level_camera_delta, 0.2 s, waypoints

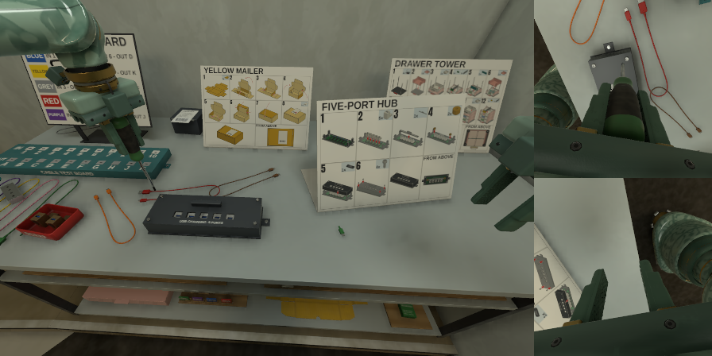R 335 234 186, 0 100 0, -5 0 -100, 38. L -297 243 372, 0 100 0, 48 0 88, 29. Base. Camera 466, 0 68 74, 100 0 0

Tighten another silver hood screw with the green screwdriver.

R499499499500501500500 L500504504501443500490 B500500500
